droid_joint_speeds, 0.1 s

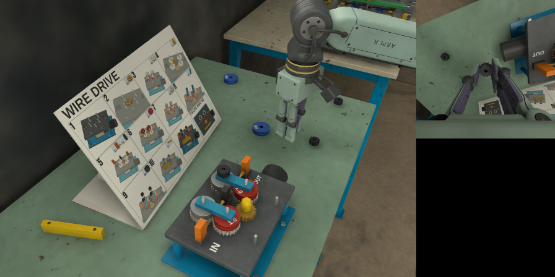R joints 97 103 -70 116 -70 101 -139, 554 -241 963, 0 -1 -100, 30 95 -1, 23. Torso joints 613. Base. Camera 401 397 1467, 38 -66 -65, -87 -49 0

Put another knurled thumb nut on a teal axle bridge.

[-0.48, 0.05, 0.22, 0.20, 0.21, 0.08, -0.39, 1.00, 0.000, 0.000, 0.000, 0.00]
